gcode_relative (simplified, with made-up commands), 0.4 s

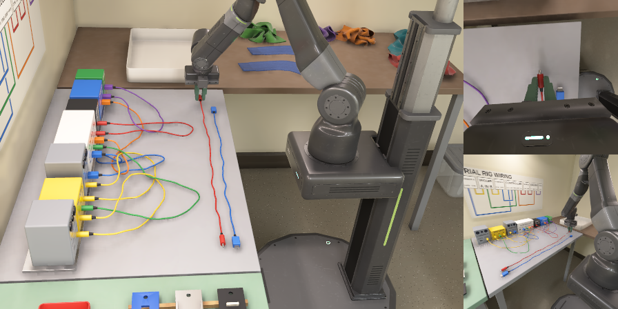R 436 -339 837, 1 -26 -97, -100 -4 0, 11. Base. Camera 564 1259 1689, -13 -82 -56, -99 11 6

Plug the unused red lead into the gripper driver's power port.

G91 G1 X76.3 Y5.3 Z34.4 A0.1 B0.1 C22.3 S0.0
